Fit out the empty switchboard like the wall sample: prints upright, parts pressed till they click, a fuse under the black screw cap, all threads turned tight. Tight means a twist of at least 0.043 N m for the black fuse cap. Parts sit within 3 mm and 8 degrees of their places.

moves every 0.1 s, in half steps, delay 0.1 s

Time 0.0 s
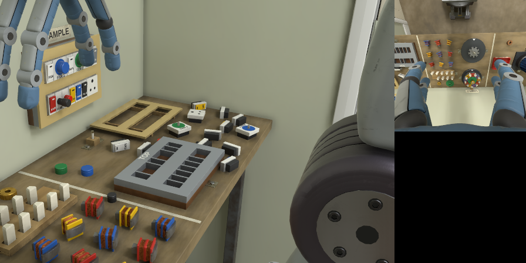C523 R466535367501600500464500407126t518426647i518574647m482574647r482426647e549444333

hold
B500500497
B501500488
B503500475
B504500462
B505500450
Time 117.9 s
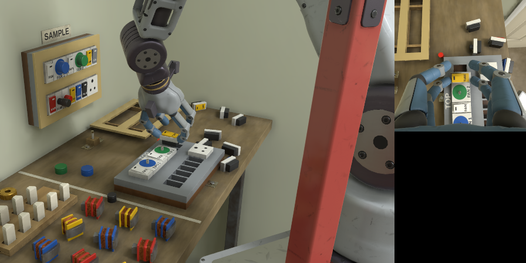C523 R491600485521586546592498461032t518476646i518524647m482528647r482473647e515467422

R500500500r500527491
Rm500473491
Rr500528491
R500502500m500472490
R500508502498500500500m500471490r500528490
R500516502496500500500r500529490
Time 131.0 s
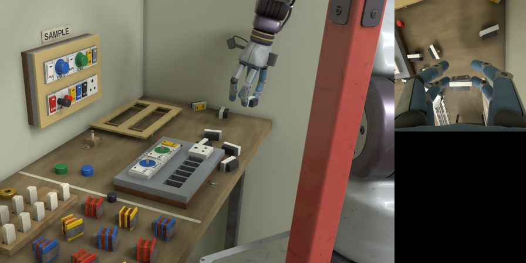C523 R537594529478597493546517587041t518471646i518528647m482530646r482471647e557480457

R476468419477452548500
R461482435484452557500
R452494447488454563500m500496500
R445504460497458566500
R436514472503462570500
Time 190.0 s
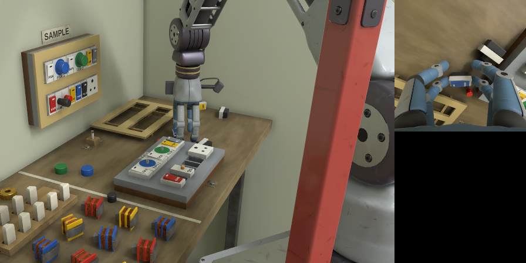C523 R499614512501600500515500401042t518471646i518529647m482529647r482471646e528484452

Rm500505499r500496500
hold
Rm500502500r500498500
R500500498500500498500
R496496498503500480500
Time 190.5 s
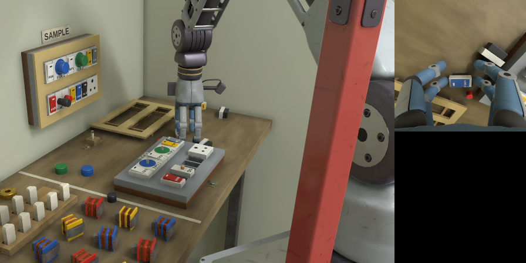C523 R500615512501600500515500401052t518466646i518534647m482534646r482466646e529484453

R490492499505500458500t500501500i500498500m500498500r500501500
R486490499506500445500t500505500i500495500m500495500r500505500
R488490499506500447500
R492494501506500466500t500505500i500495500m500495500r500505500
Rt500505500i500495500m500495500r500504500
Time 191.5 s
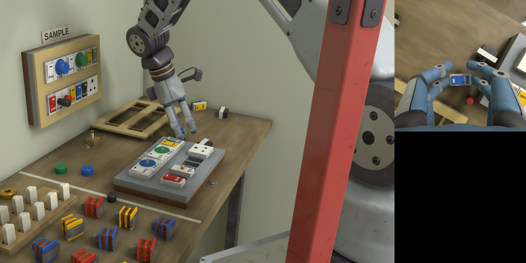C523 R499611512539592506515500401014t518483643i518513642m482527646r482472646e515491450

R502440474502484498500t500487506i500518508m500497501r500503501
R506442443504464498500t500484507i500523510m500497501r500504501
R512456417506446496500t500486505
R513470397506432496500m500494499r500506499
R512480391502426496500m500493499r500507499
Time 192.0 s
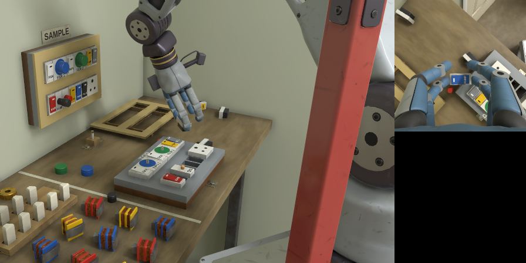C523 R501598499537591520543503410030t518476647i518523646m482529648r482471648e518476437

R512490389496424498500m500492499r500508499
R512500391494424500500m500491498r500509498
R511512403492432501500
R509520423490446501500m500490498r500510498
R505522456492468501500m500489497r500511497
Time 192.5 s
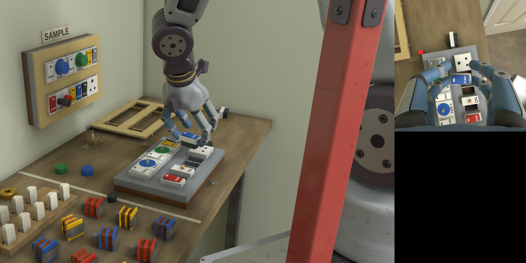C523 R504598473518591536589500454032t518476646i518524646m482528648r482472648e526459417

R503516480
R502510496498498500500m500488497r500512497
R500504500m500487497
Rr500513497
R500500500500500500500m500486496r500514496
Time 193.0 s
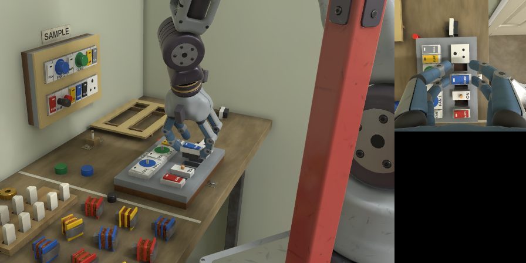C523 R504601469514593535593499463032t518476646i518524646m482528647r482472647e526459416

Rm500485496
Rr500515496
R500502500m500484496
R500510500504500500500r500516495
R502518498506500500500m500483495r500517495
R502518498m500482495
R500510500m500481495r500517495
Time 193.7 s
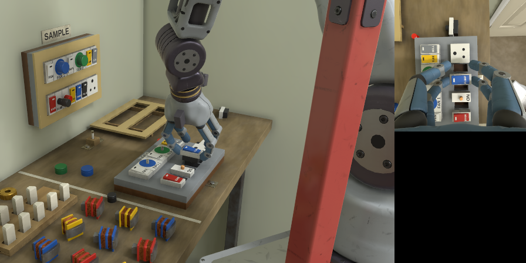C523 R504603468515592537593500463032t518476646i518524646m482528647r482472647e525460417

R500506500r500518494
R500506500m500480494r500519494
R500508500
R500508500m500479494r500519494
Rm500478493r500520494
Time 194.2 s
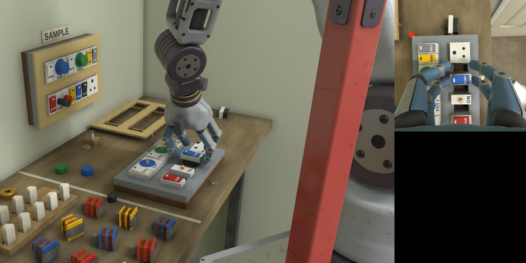C523 R504605469515592538593500463032t518476646i518524646m482528647r482473647e523461418

hold
Rm500477493r500521493
Rr500522493
Rm500476492
R500504502r500523493
R500510502m500475492
R500512502r500524492
R500512502m500474491
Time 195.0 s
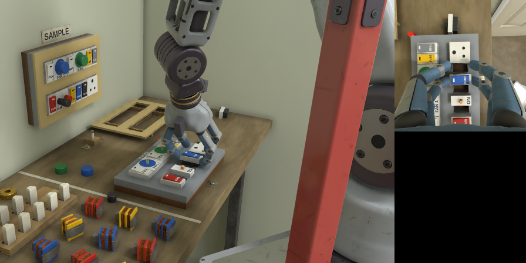C523 R504606469515592538593500463032t518476646i518524646m482528647r482472647e522462419

Rr500525492
Rm500473491
R500504500r500526491
R500500500t500497500i500503500m500475492r500524492
Rt500494500i500506500m500479493r500520493
R500500500t500491500i500509500m500483494r500516494
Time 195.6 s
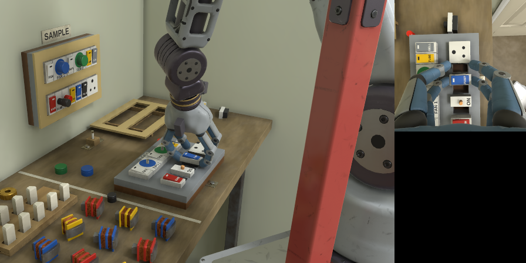C523 R504607469514592537593500463034t518475646i518525646m482527646r482472647e522462419

Rt500489500i500511500m500488495r500512495
Rt500489500i500511500m500494497r500507497
Ri500508500m500496497r500504497
Rm500499498r500502498
Rm500501499r500500499
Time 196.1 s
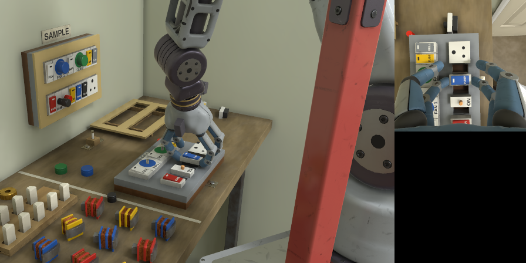C523 R505607469515592538593500463062t518460646i518539647m482528645r482471645e522462419

Rm500503500r500498500
Rm500504501r500496500
Rm500507501r500494501
Rm500509502r500491502
Rm500508501r500492502
hold
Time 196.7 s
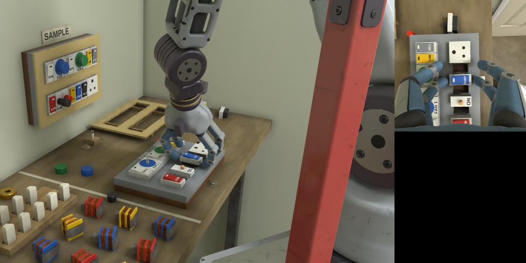C523 R504607469515591538593500463065t518459646i518540647m482536646r482464646e522462419

hold
hold
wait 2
R500492500498500502500t500504500i500496500m500496500r500503500
R500484502496500506500t500507500i500493500m500493500r500507500
R502478504497500508500t500510500i500490500m500490500r500510500
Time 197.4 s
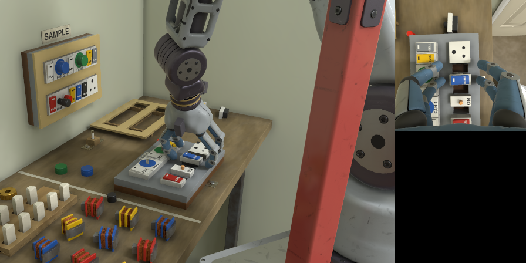C523 R504606469514592537593500463064t518460646i518540647m482540646r482460647e522462419

R504480504495500508500t500511500i500489500m500489500r500512500
R504480504495500510500t500511500i500488500m500488500r500512500
R502482504495500510500t500511500i500488500m500488500r500512500
R500488502t500510500i500489500m500489500r500511500
Rt500510497i500486496m500487496r500515495
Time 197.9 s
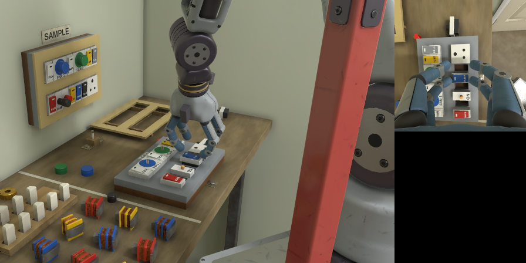C523 R505601469506594533593507463031t518476647i518524647m482524646r482476647e530458417

Rt500501500i500499500m500499500r500501500
Rt500501501i500500501m500500501r500500501
Rt500507498i500489497m500490497r500510497
Rt500522490i500469484m500469485r500531484
Rt500499500i500500501m500501500r500499500
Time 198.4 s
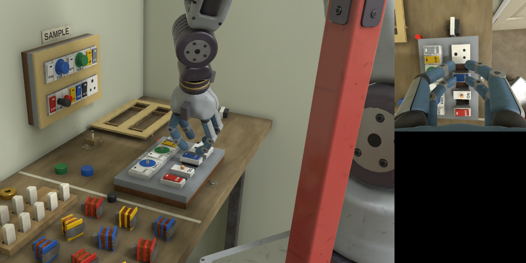C523 R505601469506594533593507463013t518485646i518514646m482515646r482486646e530457417

Rt500491504i500512505m500510505r500489505
Rm500510504r500489504
R500502500m500505502
R500508500
R500516500
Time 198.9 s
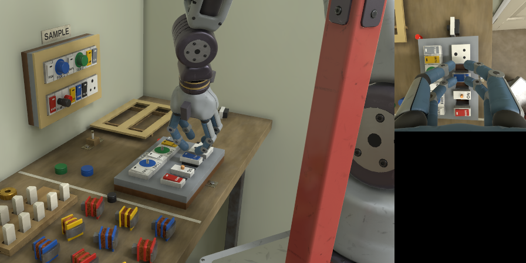C523 R505601469506594533593507463016t518484647i518515647m482516646r482484646e530457417

R500524502
R500526504
R502532506
R503534508
R502534506m500501503r500500503
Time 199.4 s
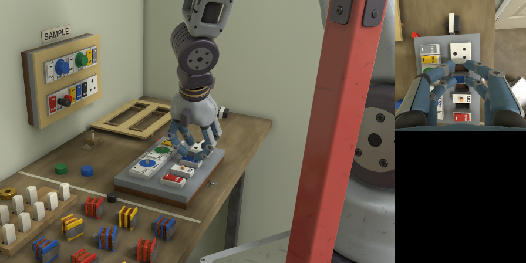C523 R505604469505594532593508463017t518483647i518516647m482516645r482484645e528460420

Rr500500504
Rm500502505
Rr500501505
R500528506m500503506r500501506
R500522506
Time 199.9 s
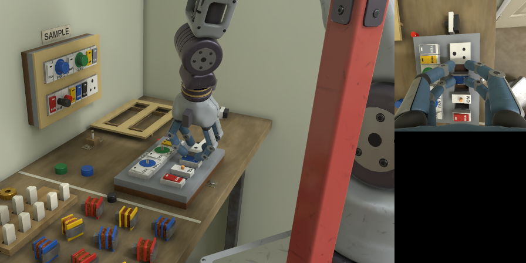C523 R505605469503595532593509463017t518483647i518516647m482515643r482483644e529460420

R500510504m500503506
R500494504m500504505r500500505
R501478510504502494500t500499500i500502500m500506504r500498504
R506474534506504494500t500495500i500505500m500510502r500493502
R512480559507504491500t500492500i500508500m500508498r500491498
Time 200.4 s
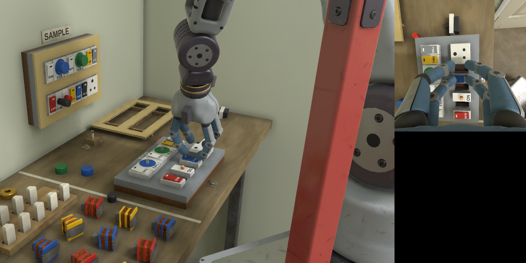C523 R505602470505595532593507463017t518483647i518516647m482518650r482483650e530458418

R518498585507506489500t500490500i500511500m500508497r500489497
R519508597509508489500t500492500m500506497r500492497
R521516601509508489500
R521514595507508489500
R515514571505506492500
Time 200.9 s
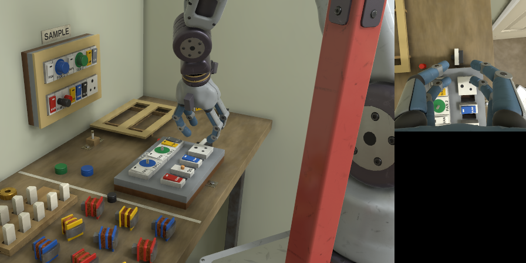C523 R509602491515592537591502458041t518471647i518528647m482528647r482472647e529463428

R509512541
R503506518504502498500
hold
hold
R500500500
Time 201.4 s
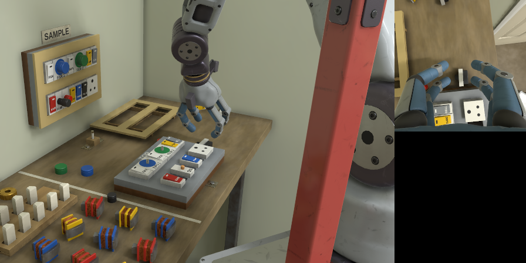C523 R512604502520590539589500455042t518471647i518529647m482529647r482471647e527468434

R500504500500498500500t500501500m500499500
R502518502500496500500
R504534502500496500500
R504542502500496500500
R502538500t500503500i500498500m500498500r500502500
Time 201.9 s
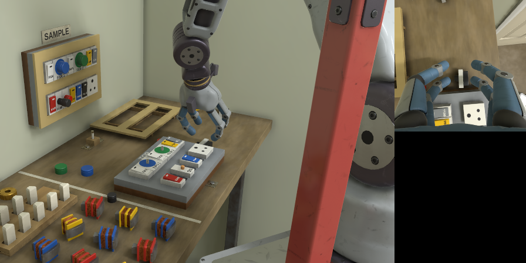C523 R512607502519590540590500457041t518471647i518529647m482529647r482471647e527470436

R500530500t500506500i500495500m500495500r500505500
R500518500i500495500m500495500r500505500
R500508500t500502500i500498500m500498500r500502500
Rt500509497i500487496m500488496r500513496
Rt500501500i500498500m500498500r500502500
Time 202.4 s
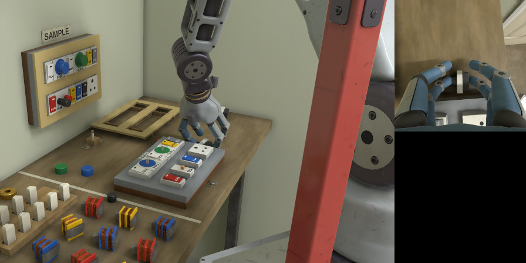C523 R512614502519590540591500458031t518477647i518524647m482524647r482475647e525474440

R500498500r500502500
R500482500
R500462500m500498500
R500452500m500497500
R500454500r500503500
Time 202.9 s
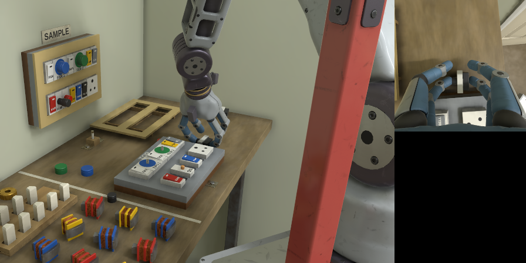C523 R512610502519590540591500458027t518478647i518522647m482524647r482476647e526472438

R500472500m500496499
hold
Rm500496499r500504499
Rm500496499
R502500502500502500500
R512502505502514500500
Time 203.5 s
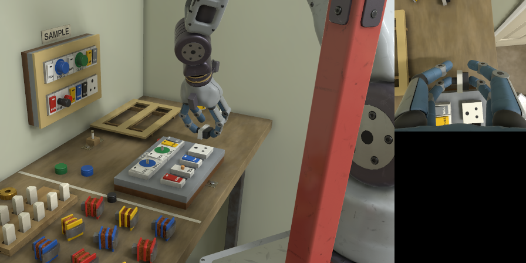C523 R512604502519590540591500458028t518478647i518522647m482523647r482476647e528468434

R525508508504530498500m500495499r500505499
R535518514506546498500
R539528515506552498500m500495498r500505498
R529536512504538498500
R512540505502518500500m500495498r500506498
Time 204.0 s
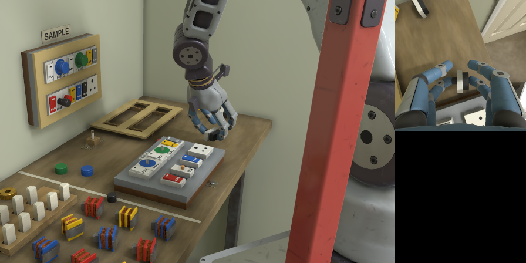C523 R519607504531588536575501434028t518478647i518522647m482523647r482477647e527472439

R504532500
R502520500t500498500i500502500m500496499r500504499
R500510500t500494500i500505500m500500499r500500499
Rt500491500i500508500m500504499r500496499
Rt500490500i500510500m500510500r500491499
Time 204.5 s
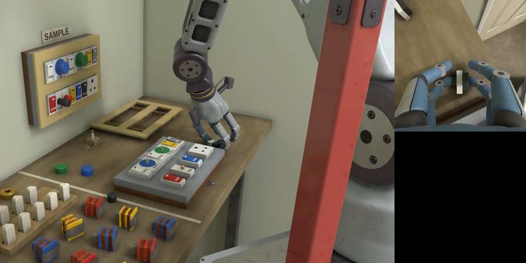C523 R521614505534588534569502428032t518476647i518524647m482523646r482476646e525477443

Rt500492500i500509500m500512501r500489500
Rm500513501
Rm500512501r500496501
Ri500501500m500510501
Rm500509501
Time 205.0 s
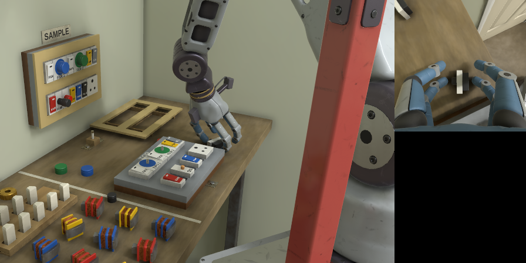C523 R521614505533588534569501428053t518465647i518535647m482533645r482465646e525477444

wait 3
Rm500505502
hold
Rm500504502
hold
Rm500504501
R502502500502500500500m500503501
R502494500
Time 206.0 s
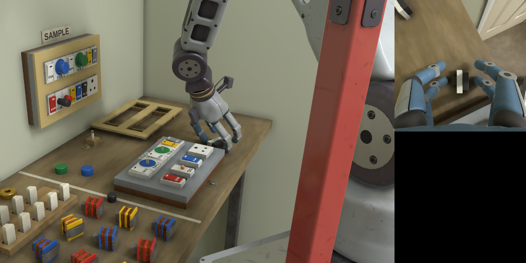C523 R521614505534588534569501428054t518465647i518535647m482536647r482465647e525477443

R502484500
R500468500502510498500m500499500
R500460500504522494500t500501500i500499500r500501500
R498466498507546489500m500499499
R498480496509568485500t500506499i500492499m500493499r500508499
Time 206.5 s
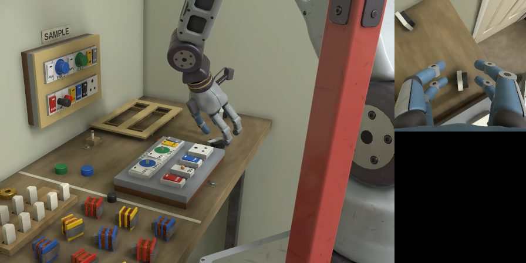C523 R521607505540586532561501421053t518465647i518535647m482537647r482465647e525475441

R496492496509580483500t500501500i500499500m500497500r500501500
R496494496507584481500t500499500i500501500m500498500r500499500
R496494498503584480500
R496494498499582480500
R496494500495580480500
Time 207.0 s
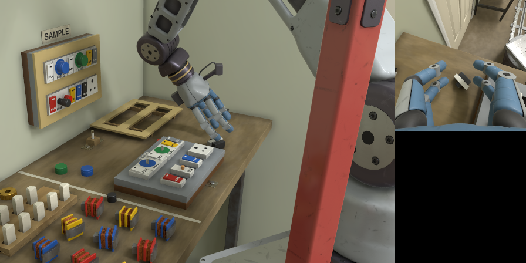C523 R521604503565576498494503400051t518466647i518533647m482534647r482467646e517486448

R496494502491578481500
R496496504487574481500
R498496504483568481500
R500500504485550485500
R500504504489530491500
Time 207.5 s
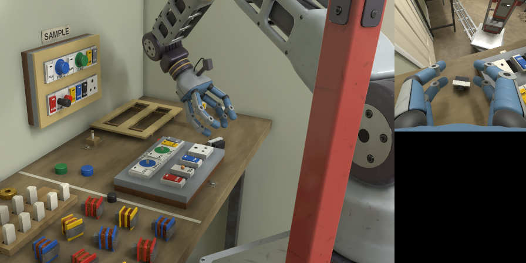C523 R519602502559562449435501424051t518466647i518534647m482534647r482466646e518508463

R500504502494514496500
hold
hold
hold
R500516498500502500500
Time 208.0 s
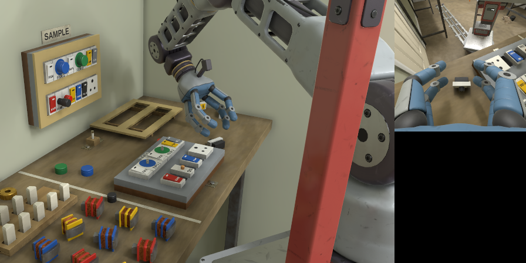C523 R519603502556559441428500431051t518466647i518534647m482534647r482466646e520516468

R498532496
R498540496500502500500
R498534498t500502500i500498500m500498500r500502500
R500528500t500505500i500495500m500495500r500505500
R500518500t500505500m500495500
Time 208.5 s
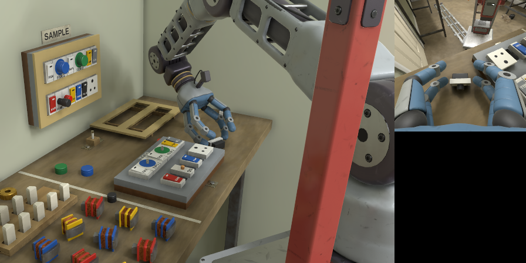C523 R519610502555559441427500432050t518467647i518533647m482533647r482467646e519520469

Rt500510498i500486497m500485497r500514497
Rt500501500i500499500m500499500r500501500
Rm500499500r500500501
Rt500497501
R502498500
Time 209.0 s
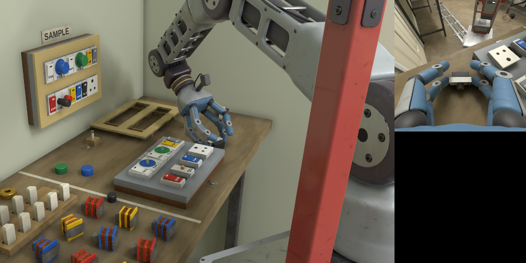C523 R519612502555559441427500432039t518472647i518528646m482529647r482470647e519522469

R500484500r500502500
R500468502r500502499
R502456502503500510500
R506454504504498524500r500503499
R510468505509494543500
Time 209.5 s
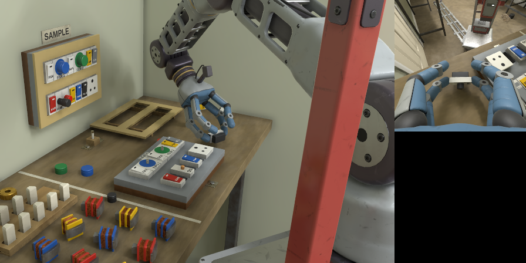C523 R519605502552562441427497432041t518472647i518529646m482529647r482470647e520517468

R512490505514492557500m500498499
R516500505521492565500
R516504505529494564500
R514506505536494560500m500497499
R512508505542496553500m500497500r500503499
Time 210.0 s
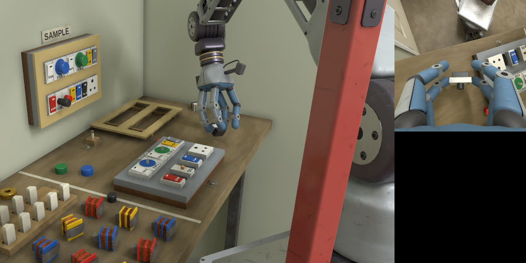C523 R522604503516589457440474424041t518472647i518529646m482529646r482471647e534493462

R508510505549498545500
R508510503555500536500
R506512502556502524500r500503500
R506516504551504514500
R504518504534504506500m500496499
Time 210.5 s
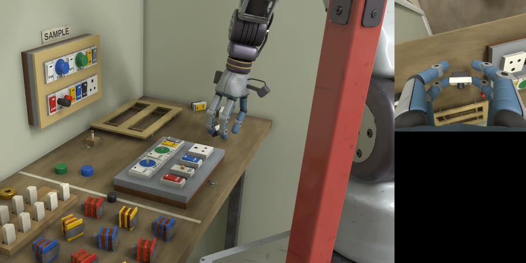C523 R523608505484599499448491415041t518472647i518529646m482529647r482471647e547474449

R504518502518502503500
Rr500504499
R500504500
hold
hold
R498512500
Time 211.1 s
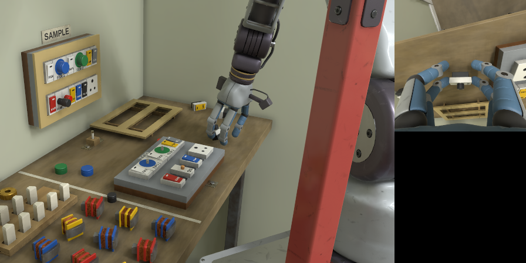C523 R523611506482598511447500415041t518472647i518529646m482529647r482471647e547472447

R498522500
R502522500
R506514498t500498500i500502500m500498500r500502500
R510508493t500495500i500505500m500502500r500498500
R510506493t500494500i500505500m500503500r500496500
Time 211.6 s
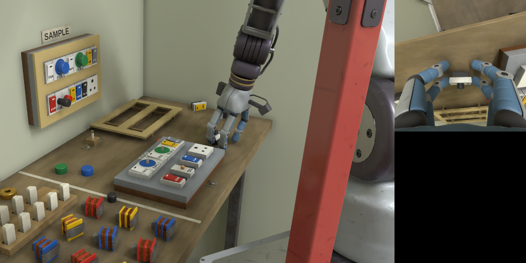C523 R523615506482598511447500415042t518471647i518529647m482529647r482471647e547474450

R508504495i500504500m500504500r500496500
Rm500504500r500496500
hold
R498500500498500498500i500502501
R494496500491500489500
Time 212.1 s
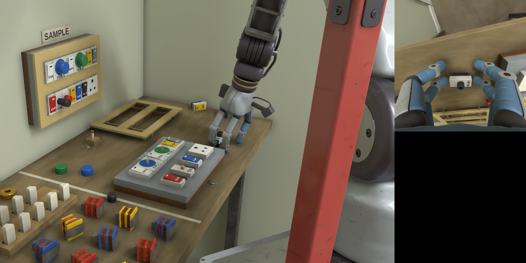C523 R525615505482598511447500415051t518465647i518533646m482534647r482466647e548474450

R492494503484500477500
R494490504482500469500
R494490504477500462500
R492490505473500456500t500502500i500498499m500499500r500501500
R490492507469500452500t500505500i500494499m500495500r500505500
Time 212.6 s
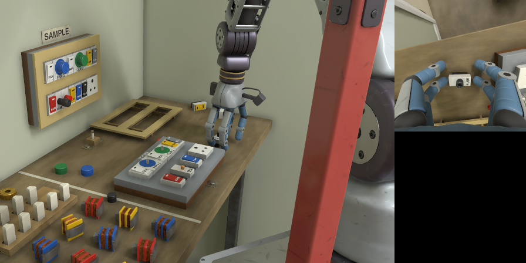C523 R524613505503600498447500415053t518465647i518535647m482534647r482466647e541477451

R492492507471500454500t500505500
R494498504480500469500t500505500i500495500m500495500r500505500
R498500500491500487500t500505500i500496500m500495500r500505500
Rt500505500i500496500m500495500r500505500
R500498498t500503499i500496499m500495499r500505499
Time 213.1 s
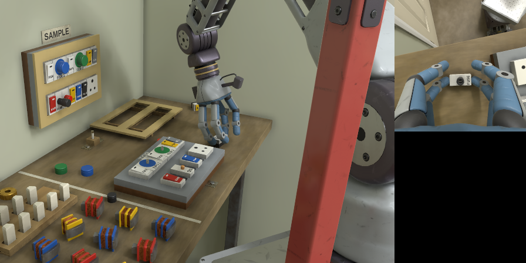C523 R524612506533592479447500415040t518472647i518529646m482529647r482470647e530488457

R500488500t500513495i500481494m500479493r500521493
R498472496500496500500t500523491i500467486m500464485r500536485
R491452481502482498500t500522490i500468485m500461482r500539482
R481438457506464496500t500489505i500514506m500497501r500503501
R469436432508442495500r500504500
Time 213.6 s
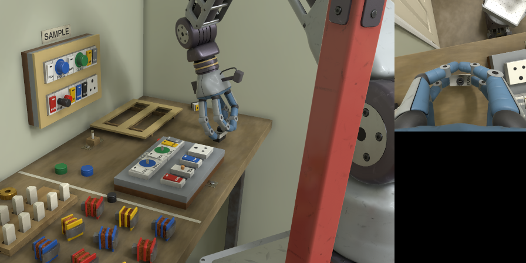C523 R523606504535592481451500413000t518492640i518503637m482527646r482472646e530484453

R462444413506426494500t500486505m500496500r500505500
R455458401504414494500i500509502m500494499r500506499
R455472399504410496500m500493498r500507499
R453482399502406496500m500492498r500508499
R453488399498406496500m500491498r500509499
